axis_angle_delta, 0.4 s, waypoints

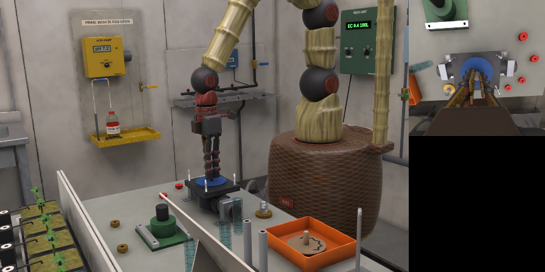R 446 -85 121, -1 0 -100, -21 -98 0, 11. Camera 1183 867 513, -59 -78 -23, -79 61 -5

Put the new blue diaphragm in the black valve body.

position: 0.0 0.0 -0.4; rotation: -0.82 -0.58 0.06 0.4; gripper: 3.0
